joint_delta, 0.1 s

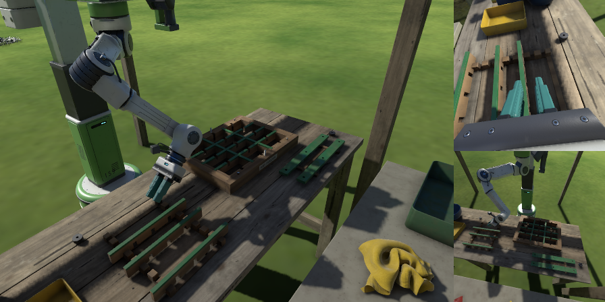R joints 47 94 -138 108 58 -90 -17, 789 -255 119, 0 -76 -65, -100 0 0, 24. Torso joints 553. Base. Camera 1451 -672 748, -55 65 -53, 77 63 -2

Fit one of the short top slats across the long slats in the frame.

R530495484433471555437500 B500500500
